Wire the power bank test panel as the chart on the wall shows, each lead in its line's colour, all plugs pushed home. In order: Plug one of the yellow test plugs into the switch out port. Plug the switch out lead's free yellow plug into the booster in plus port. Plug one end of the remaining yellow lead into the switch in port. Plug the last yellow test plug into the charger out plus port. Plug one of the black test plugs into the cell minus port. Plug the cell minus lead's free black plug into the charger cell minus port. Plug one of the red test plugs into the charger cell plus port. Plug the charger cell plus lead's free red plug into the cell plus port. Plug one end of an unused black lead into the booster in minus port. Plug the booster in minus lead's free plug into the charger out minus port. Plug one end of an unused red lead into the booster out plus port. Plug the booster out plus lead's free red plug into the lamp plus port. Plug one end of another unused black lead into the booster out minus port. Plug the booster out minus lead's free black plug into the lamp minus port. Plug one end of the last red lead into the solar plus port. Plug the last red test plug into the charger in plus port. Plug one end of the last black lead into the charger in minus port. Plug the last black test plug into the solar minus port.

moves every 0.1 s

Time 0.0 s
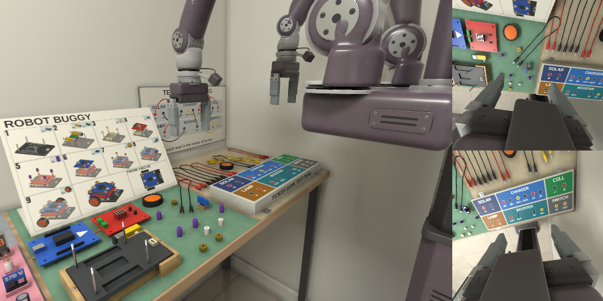C515 R552518460500600500571500570094e592408443 L480536418501600499571500570094e512422394

R501499500500500500460 L501499499
R508508505500500500460 L499499485500497500500
R519523514500499500460 L495499463500493500500
R527532520500498500486 L493499448500491501500
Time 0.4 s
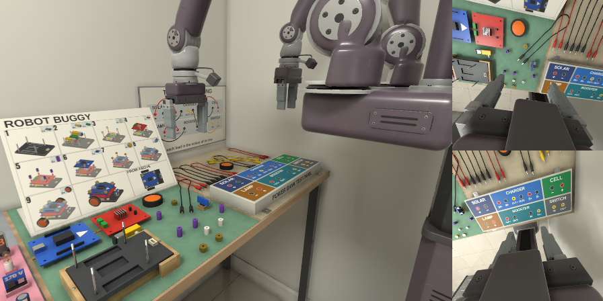C515 R557525464500600499570500571041e591409445 L478536408501600500567500575094e511421390

R529534522 L492499443500490501500
R529535522501498500500 L492499443500489500500
R529535522501498500500 L492499443499489500500
R529534523501498500500 L492499443499490501500
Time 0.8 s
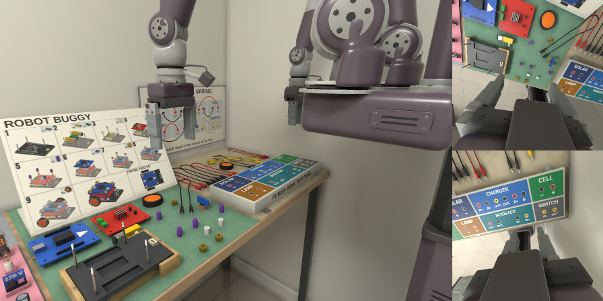C515 R569540474500600499568501573040e587417457 L474536384500600501554499584094e509419377

R530534523501498500500 L492499443499490501500
R523525516 L496499457499492500500
R511512507 L499499479
R503502502
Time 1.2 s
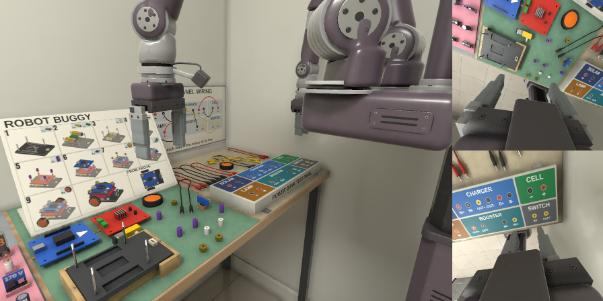C515 R576549479500600500567500574040e587424467 L473536370500600501547499588094e508418367

hold
hold
hold
hold
R502499500 L502498499
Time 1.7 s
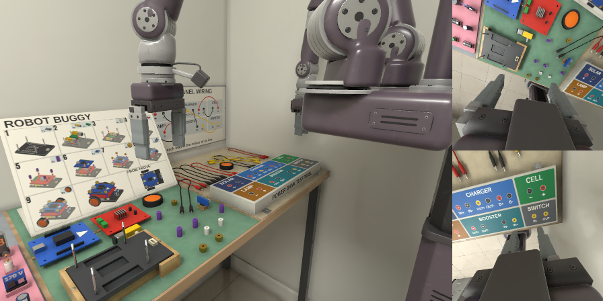C515 R576548479500600500567500574040e587424467 L473536370500600500547500588094e508418367

hold
R502499499
R502499499
hold
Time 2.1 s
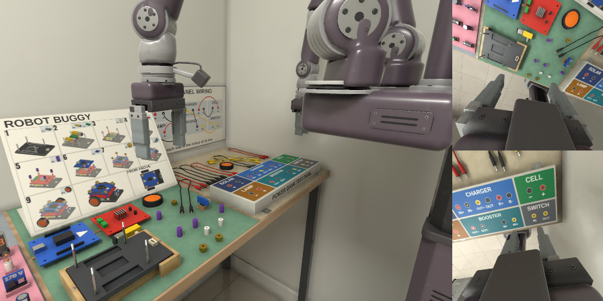C515 R576548479500600500567500574040e587424467 L473536370500600500547500588094e508418367

B501501500
B504510500
B510524500
B515538500
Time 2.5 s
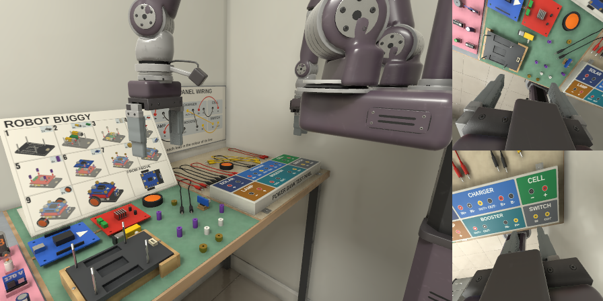C515 R573548478499600500567501574040e583424465 L470535369499600500547500588094e503418365

B518545500
B517544500
B514535500
B508520500
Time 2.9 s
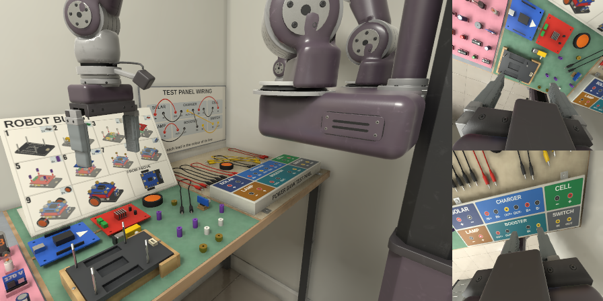C515 R552548469501600500567499574040e565424458 L449537360501600500547499588094e486418358

hold
L508495503
hold
hold
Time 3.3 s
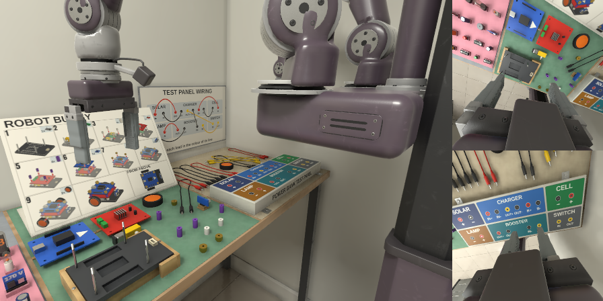C515 R554548470500600500568500574040e564424457 L451535361500600500547500588094e485418357

hold
hold
hold
hold
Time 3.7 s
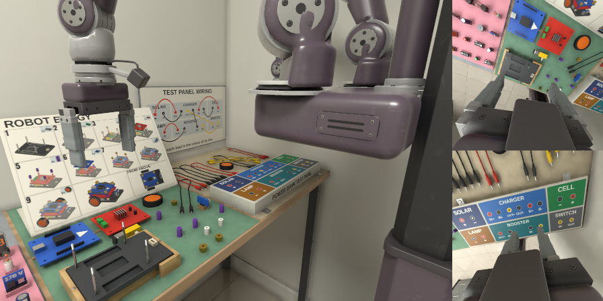C515 R552548469500600500567500574040e564424457 L449536360501600500547500588094e484418357

hold
hold
hold
R500504499e500505500 L500504499e500505500
